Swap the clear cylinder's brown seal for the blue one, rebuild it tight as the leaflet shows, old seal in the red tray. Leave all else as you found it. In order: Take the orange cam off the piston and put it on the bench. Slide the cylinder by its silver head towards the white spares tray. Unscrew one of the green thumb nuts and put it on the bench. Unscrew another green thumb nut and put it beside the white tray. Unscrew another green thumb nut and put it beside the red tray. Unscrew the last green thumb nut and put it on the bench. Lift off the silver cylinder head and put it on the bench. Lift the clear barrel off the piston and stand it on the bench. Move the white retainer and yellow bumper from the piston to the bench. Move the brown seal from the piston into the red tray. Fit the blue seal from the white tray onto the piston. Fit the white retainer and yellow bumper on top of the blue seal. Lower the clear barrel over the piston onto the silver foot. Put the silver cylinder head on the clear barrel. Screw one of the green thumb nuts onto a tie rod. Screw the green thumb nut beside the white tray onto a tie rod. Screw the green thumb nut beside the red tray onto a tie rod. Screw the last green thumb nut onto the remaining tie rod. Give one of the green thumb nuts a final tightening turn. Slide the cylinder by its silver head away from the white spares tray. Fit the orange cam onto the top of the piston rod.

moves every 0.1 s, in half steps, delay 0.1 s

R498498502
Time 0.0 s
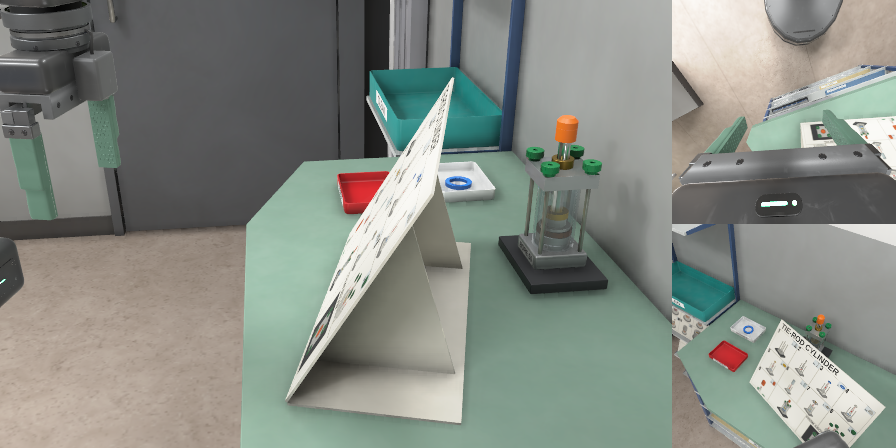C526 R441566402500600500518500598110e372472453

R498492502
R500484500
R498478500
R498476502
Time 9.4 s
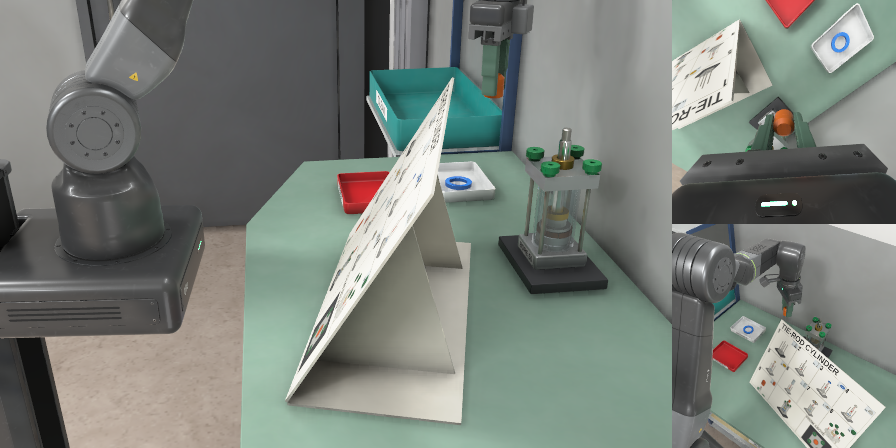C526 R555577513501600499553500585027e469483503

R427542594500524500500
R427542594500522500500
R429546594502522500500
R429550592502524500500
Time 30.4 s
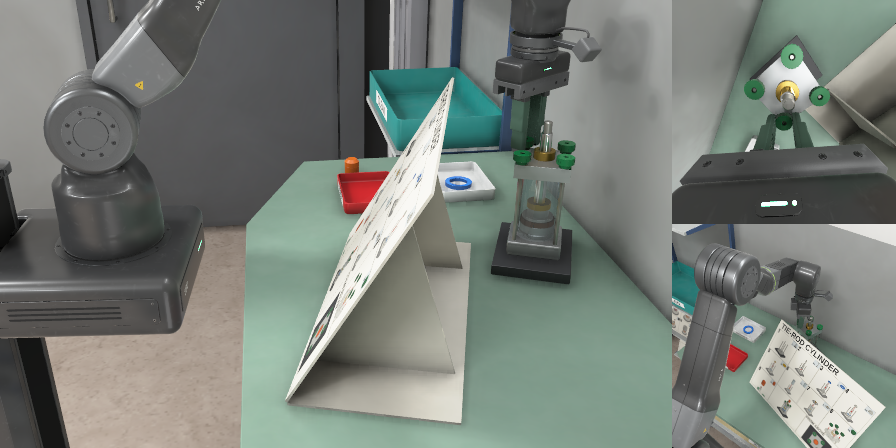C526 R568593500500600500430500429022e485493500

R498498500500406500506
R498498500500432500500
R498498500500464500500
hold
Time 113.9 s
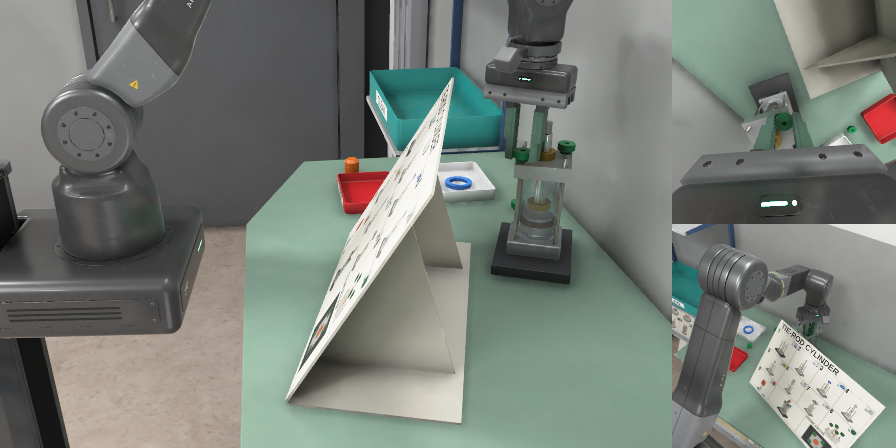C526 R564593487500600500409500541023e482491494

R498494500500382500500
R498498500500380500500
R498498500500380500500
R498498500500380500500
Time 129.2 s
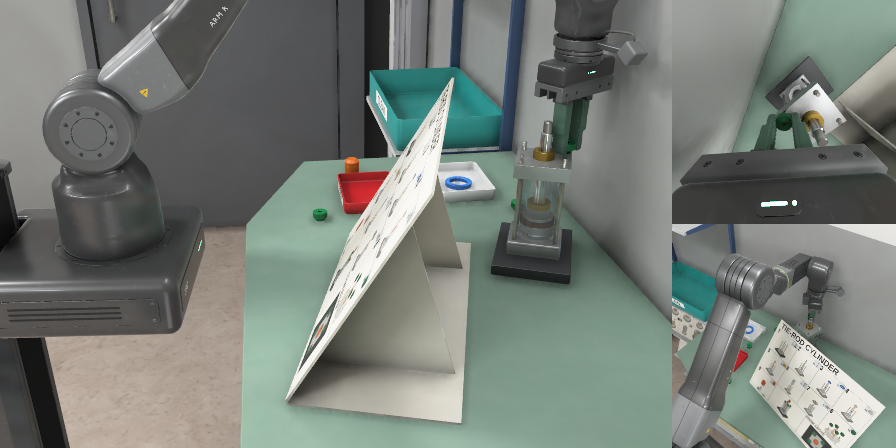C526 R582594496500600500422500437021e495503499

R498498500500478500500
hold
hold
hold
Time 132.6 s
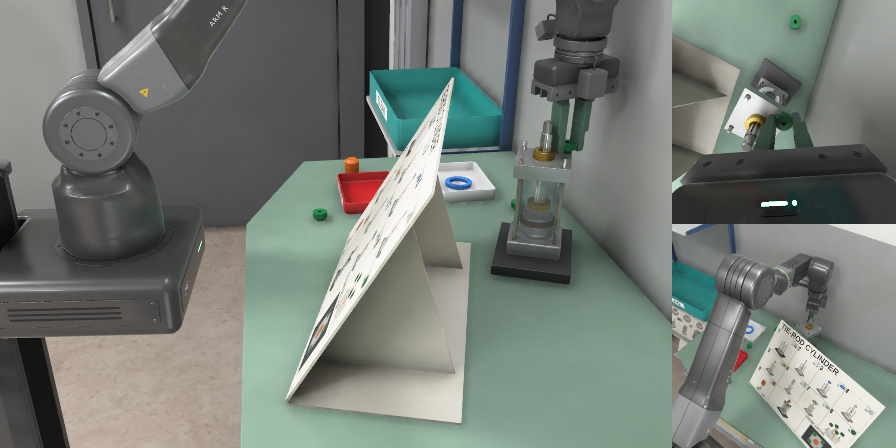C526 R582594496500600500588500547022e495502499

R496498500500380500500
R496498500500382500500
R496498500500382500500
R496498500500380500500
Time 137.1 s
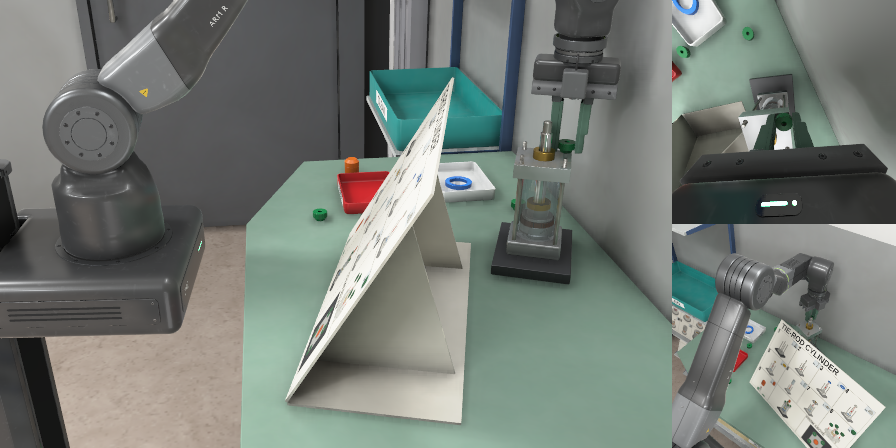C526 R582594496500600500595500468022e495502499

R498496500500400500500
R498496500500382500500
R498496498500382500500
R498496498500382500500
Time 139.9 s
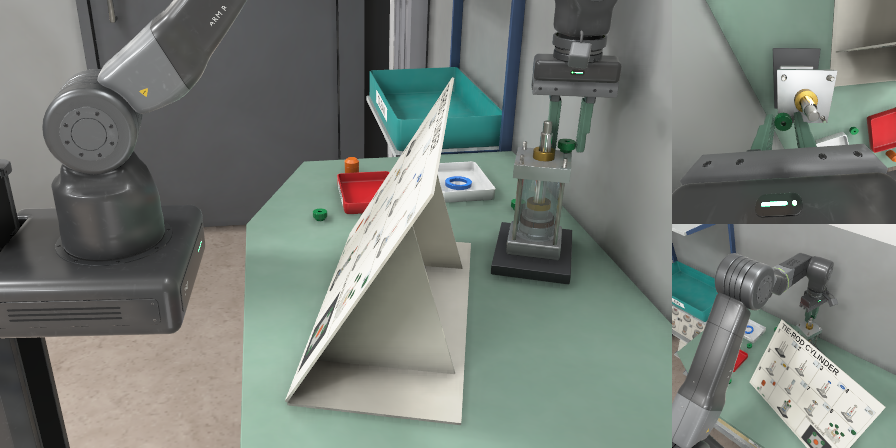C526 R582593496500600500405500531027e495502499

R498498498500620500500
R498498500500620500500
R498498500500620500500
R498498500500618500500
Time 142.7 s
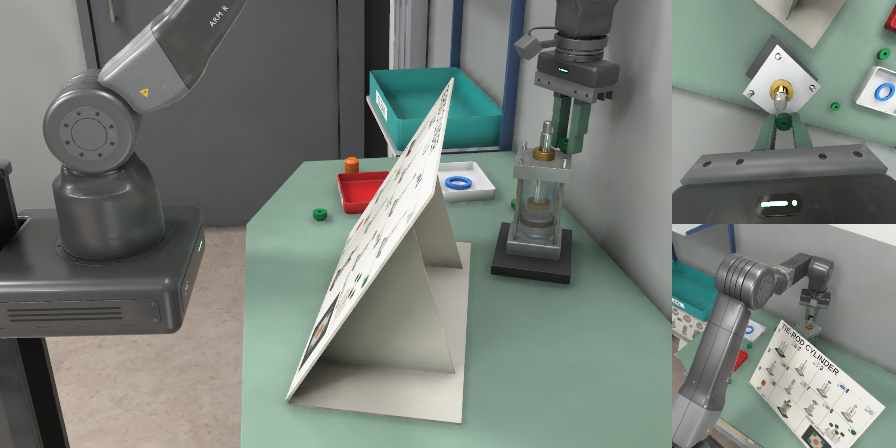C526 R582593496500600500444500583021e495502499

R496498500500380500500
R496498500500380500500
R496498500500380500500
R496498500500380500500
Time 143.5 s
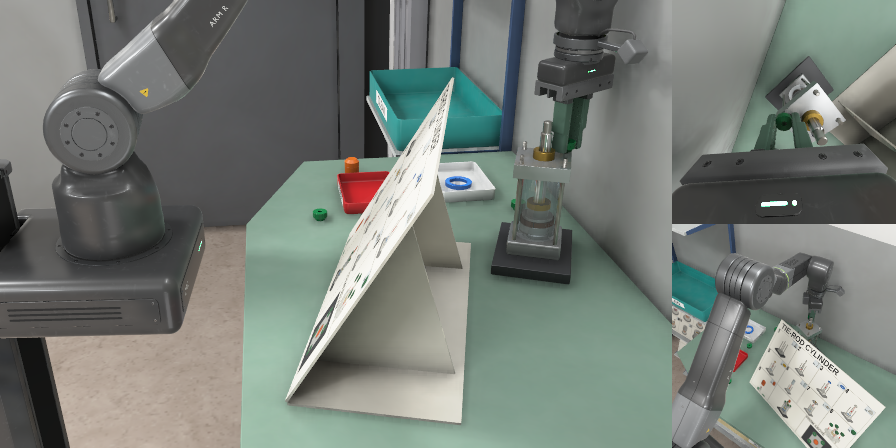C526 R582593496500600500422500437021e495502499

R496498498500478500500
R498498498
R498498498500498500500
hold
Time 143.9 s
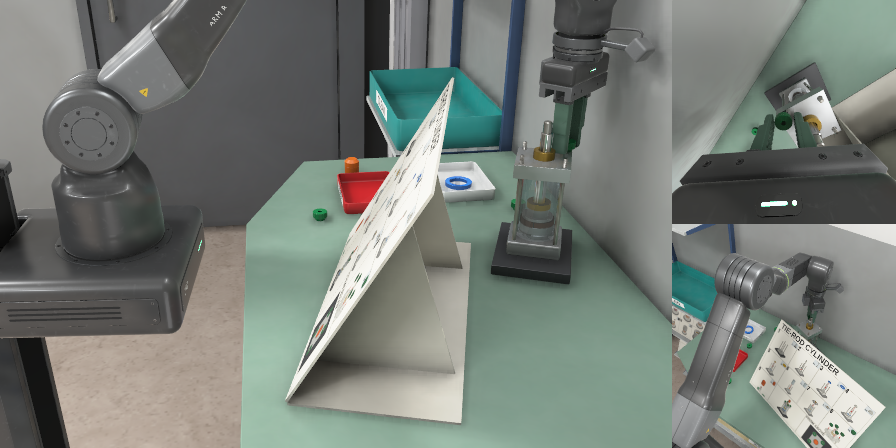C526 R582593496500600500432500426028e495502499

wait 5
R498498498
hold
hold
R498498498500550500500
R498498498500600500500
R498498500500618500500
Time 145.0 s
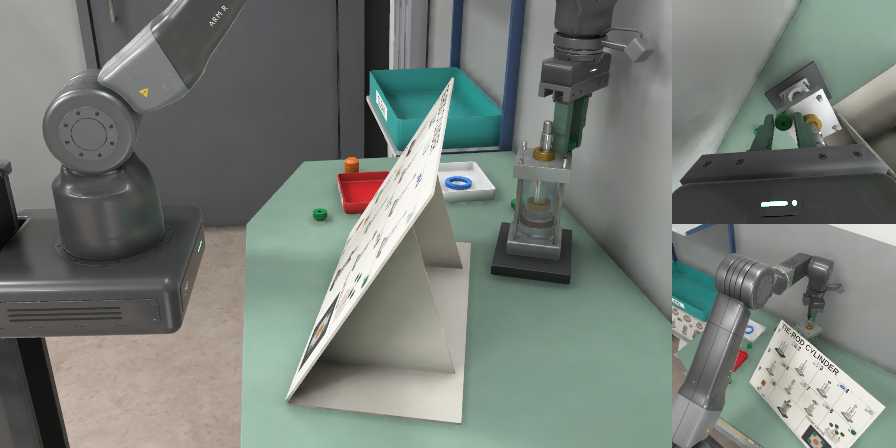C526 R582593496500600500422500437028e495502499

R498498500500618500500
R498498500500618500500
R498500500500620500500
R498498500500620500500
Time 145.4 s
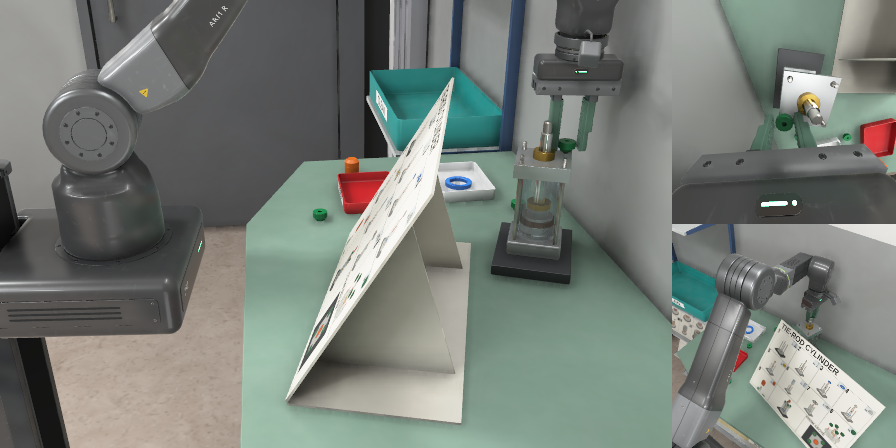C526 R582593496500600500402500520028e495502499

R498498500500620500500
R498498500500620500500
R498498500500620500500
R498498500500618500500
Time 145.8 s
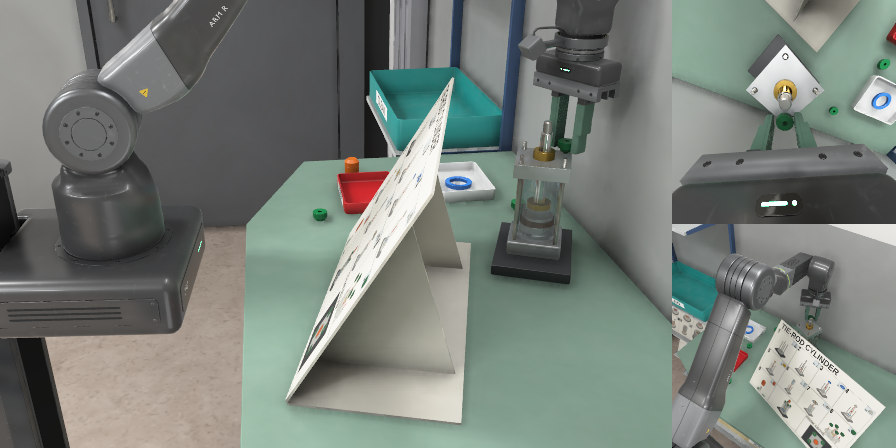C526 R582593496500600500455500589028e495502499

R498498500500618500500
R498498500500620500500
R498500500500620500500
R496500500500620498500
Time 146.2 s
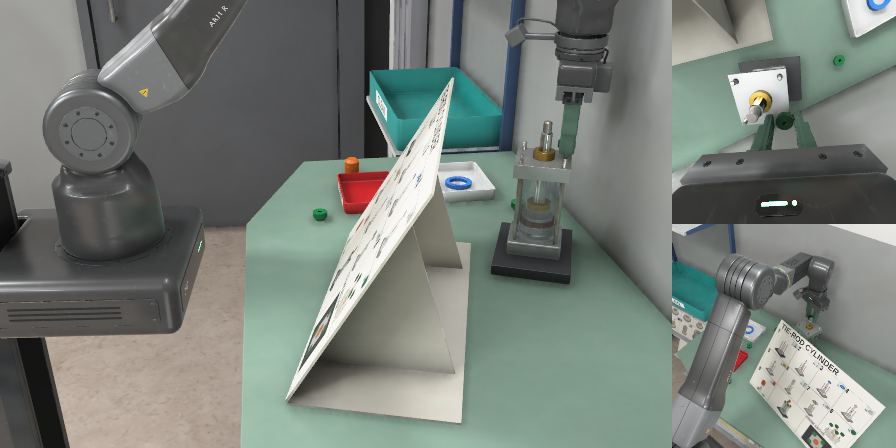C526 R582593496500600500542500591028e495502499

R496498500500620498500
R498496500500618500500
R500498498500614500500
R498500498500592500500
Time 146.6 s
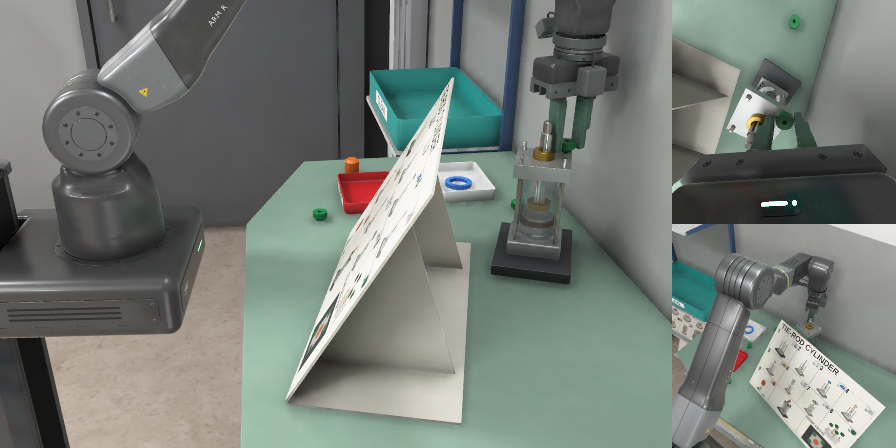C526 R582593496500600500597500524028e495502499

R496498500500566500472
R498498500500540500500
R498498500500512500500
R498498500500460500500
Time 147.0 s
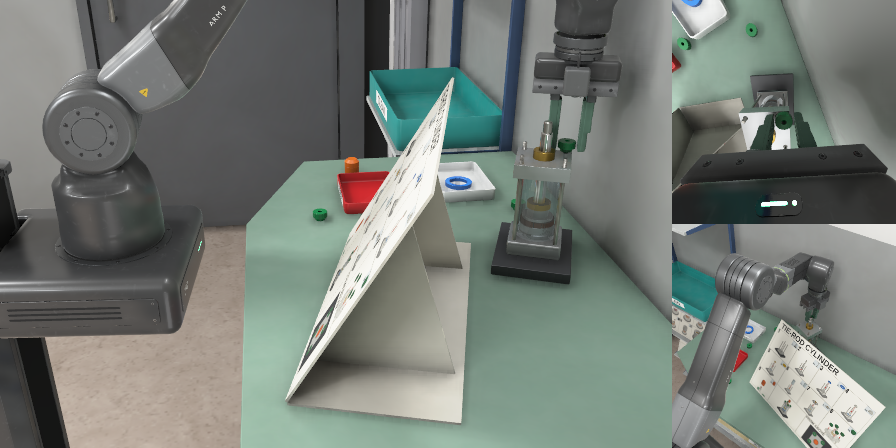C526 R582593496500600500596500472028e495502499

R498498500500408500500
R498498500500384500500
R498500500500382500500
R498498500502382500500
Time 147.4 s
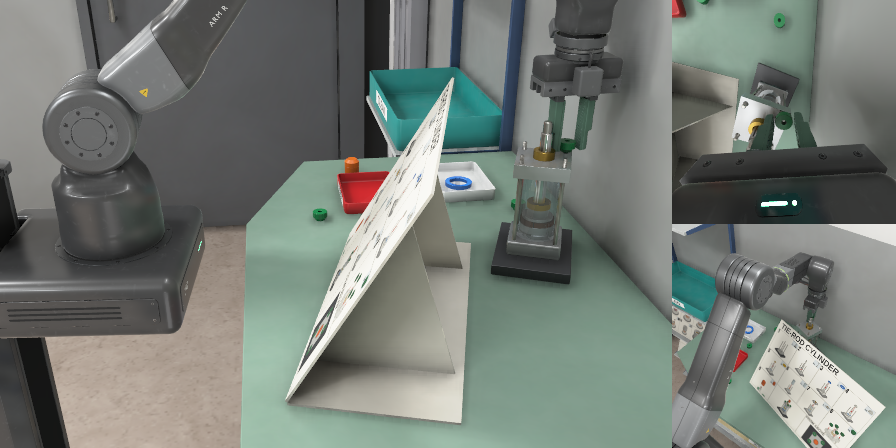C526 R582593496500600500597500526028e495502499

R496498500502380500500
R496498500500380500500
R496498498500380500500
R496498498500380500500
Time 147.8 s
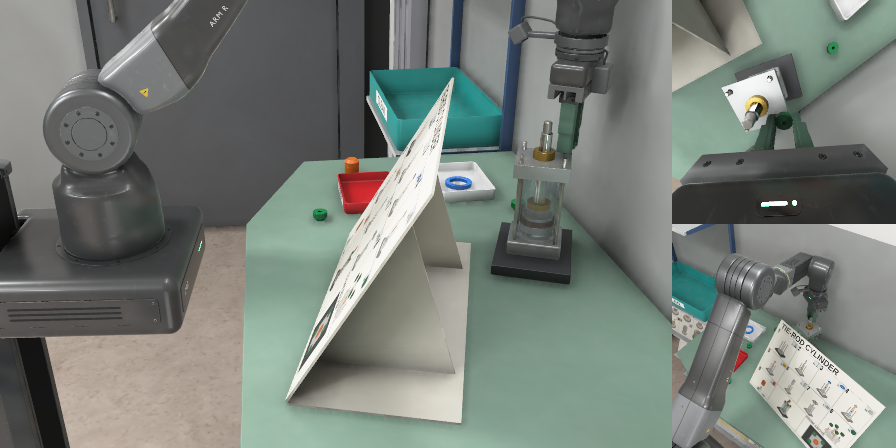C526 R582593496500600500540500592023e495502499

R496498498500382500500
R496498498500382500500
R496498498500380500500
R496498498500380500500
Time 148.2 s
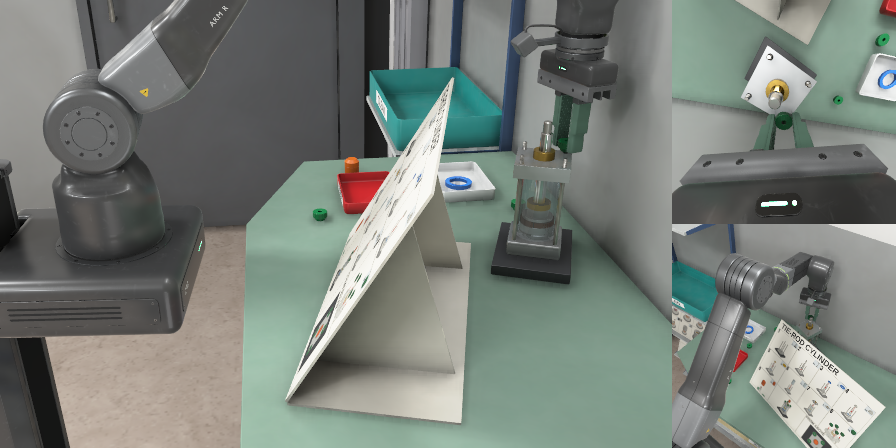C526 R582593496500600500454500589023e495502499

R496498496500380500500
R496498496500380500500
R496498496500380500500
R496498496500382500500
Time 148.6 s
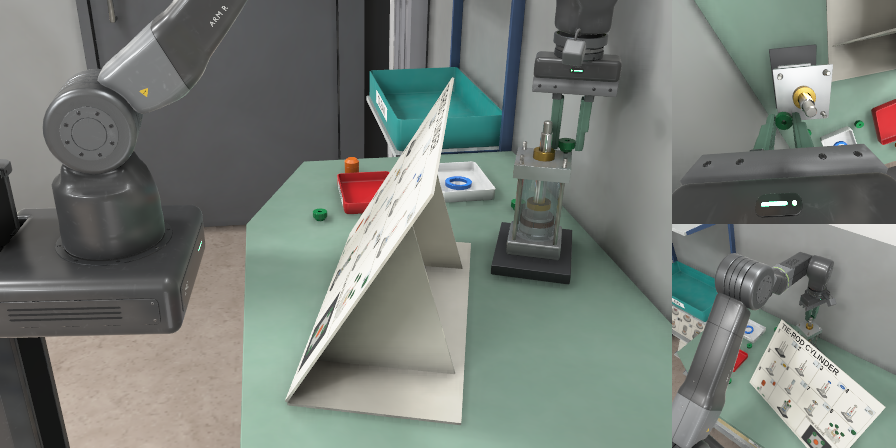C526 R582593496500600500402500519023e495502499

R498498496500386500500
R498498496500408500500
R498498496500434500510
R498498496500460500505
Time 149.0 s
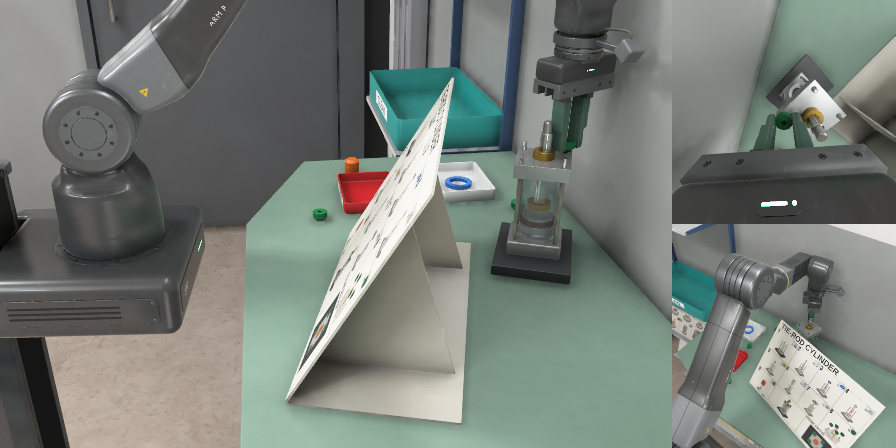C526 R582593496500600500419500442023e495502499

R498500496500486500500
R498500496500540500500
R498498496500594500500
R498498500500616500500
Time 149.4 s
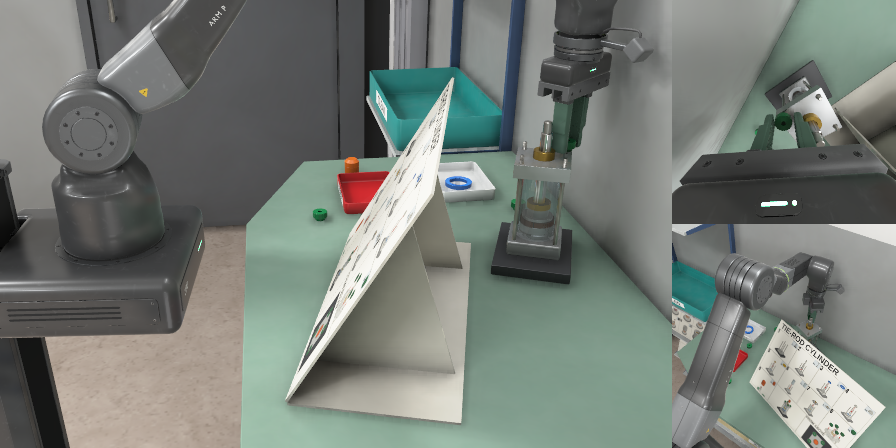C526 R582593496500600500422500437028e495502499

R498498500500620500500
R498498500500620500500
R498498500500620500500
R498498500500618500500
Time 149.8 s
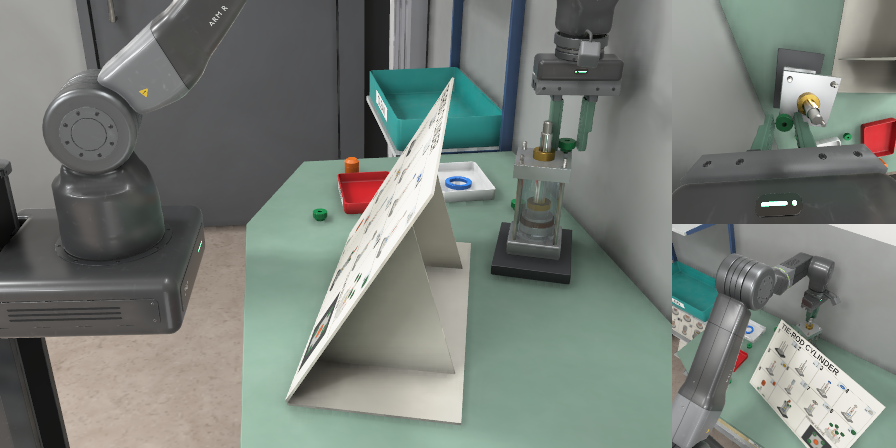C526 R582593496500600500402500521028e495502499

R498498500500618500500
R498498500500620500500
R498498500500620500500
R498500500500620500500
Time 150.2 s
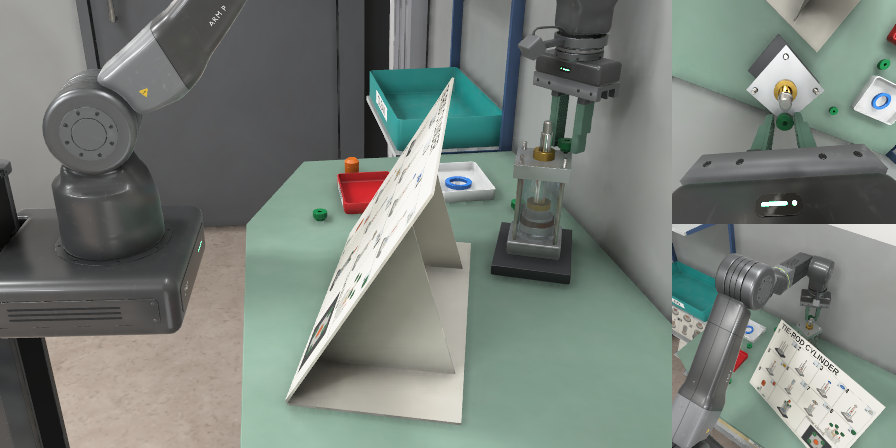C526 R582593496500600500455500589028e495502499

R498500500500616500500
R498498500500600500500
R498498500500580500472
R496498500500552500500
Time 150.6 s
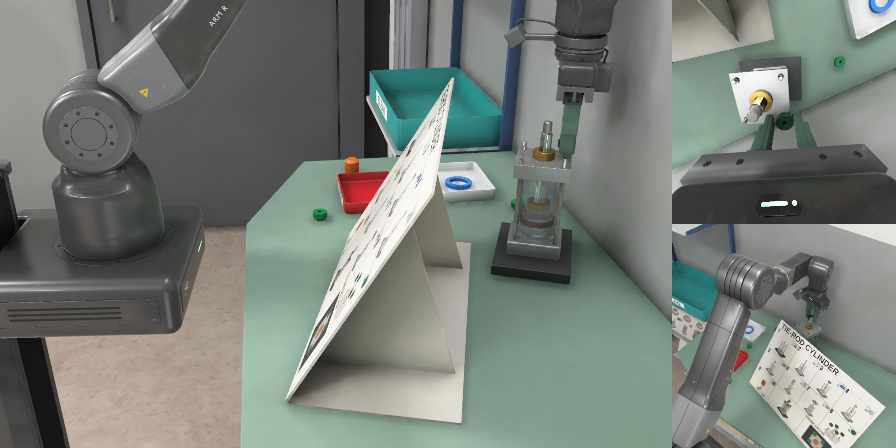C526 R582593496500600500536500593028e495502499

R496498500502518500500
R498498500502460498500
R498498498500408498500
R498498498500384500500
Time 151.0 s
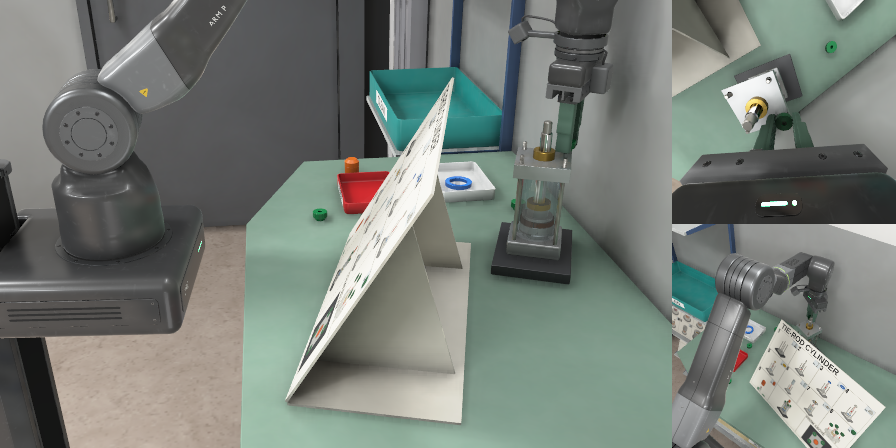C526 R582593496500600501546499589022e495502499

R498498498500380500500
R498498498500380500500
R498498498500380498500
R498498498500380498500
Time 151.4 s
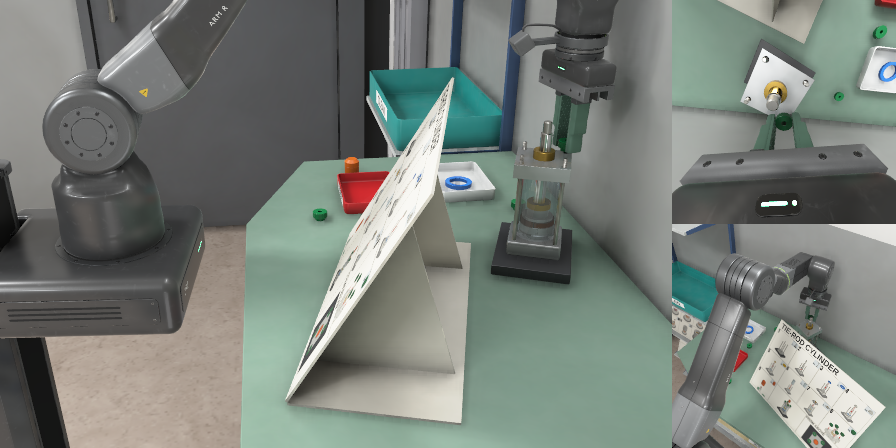C526 R582593496500600501460499592022e495502499

R498498498498380500500
R498498498498380500500
R498496498500382500500
R498496498500382500500
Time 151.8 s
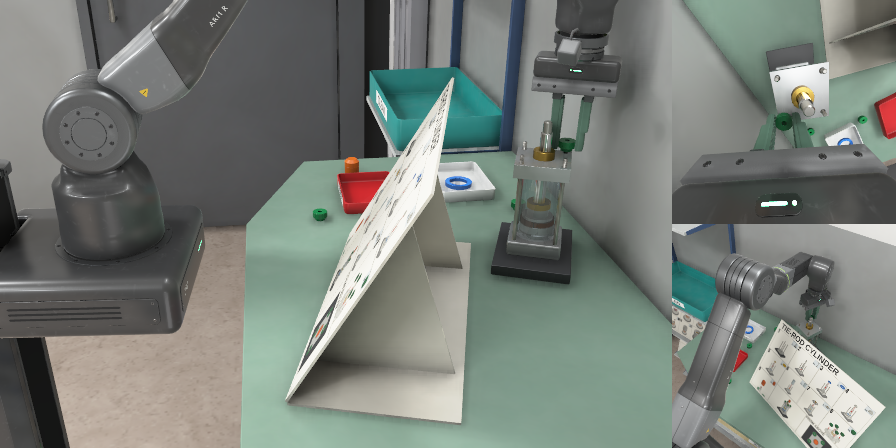C526 R582593496499600500403499526022e495502499

R498496498500382498500
R498496498500392498500
R498496498500412500500
R498498500500448500500
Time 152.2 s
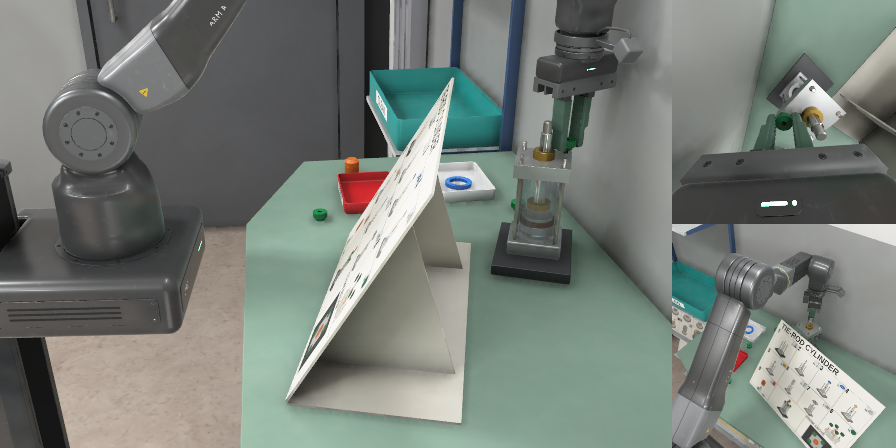C526 R582592496500600500417500444022e495502499

hold
hold
R496498498500500500500
hold
hold
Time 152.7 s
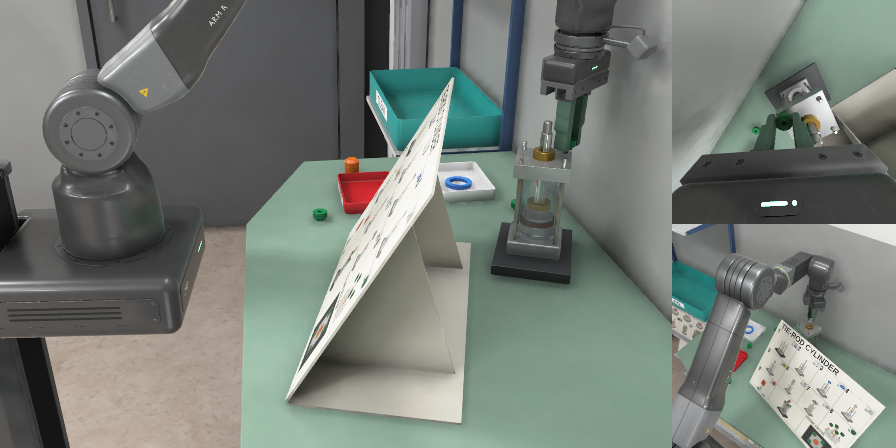C526 R582592496500600500432500426022e495502499

R498486498
R496472502
R483458510
R467454524
R449460544500502500500
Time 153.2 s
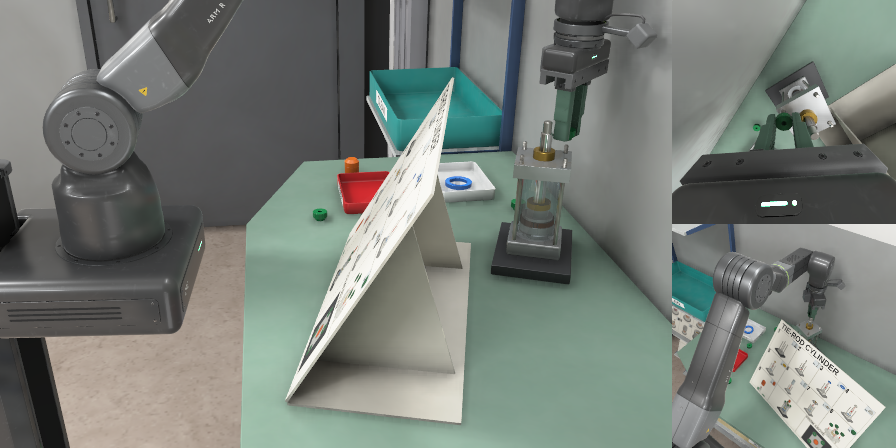C526 R581587497500600500432500426022e492500499

R436476563
R444510568500502500500
R463544562500504500500
R488580551
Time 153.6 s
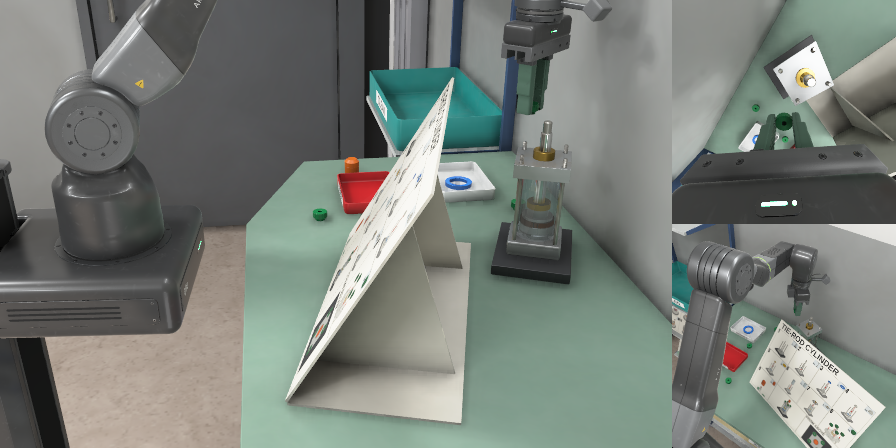C526 R569583509500600500431500427022e482492503

R507600543500504500500
R521610531500504500500
R530610522500504500500
R537608514
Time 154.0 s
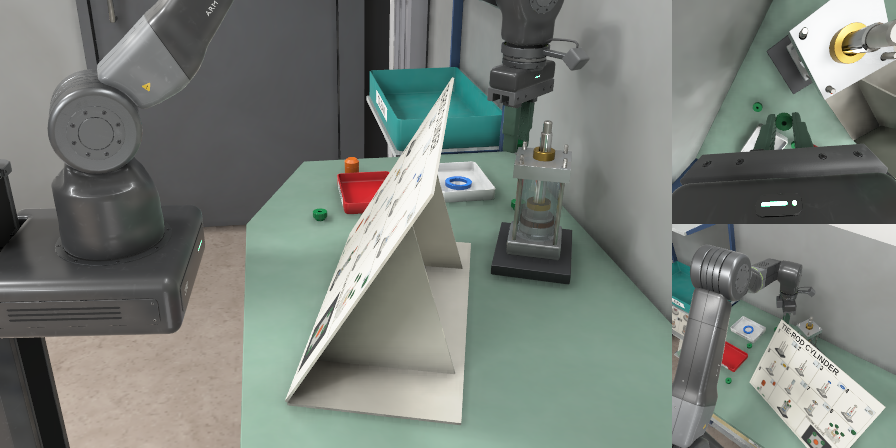C526 R570604518499600499429499429022e490500510

R537604508502502498500
R532584504
R524564501500502498500
R512546501
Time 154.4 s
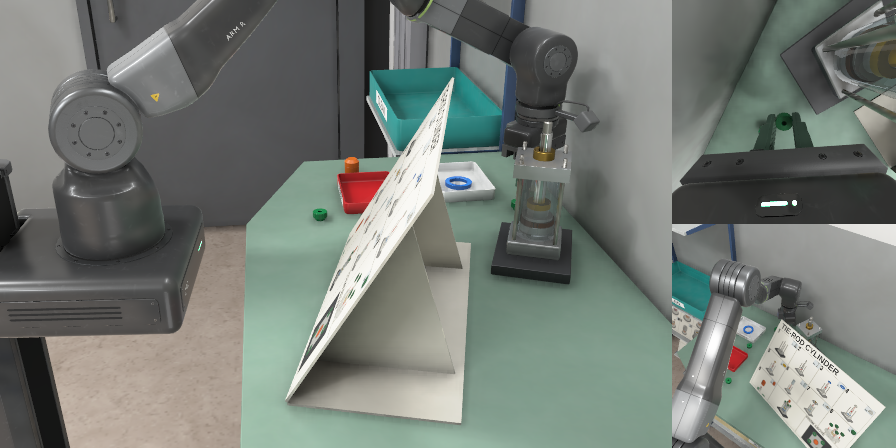C526 R578626521499600500428499431022e502515514

R502536500
R500518498
R498504498
hold
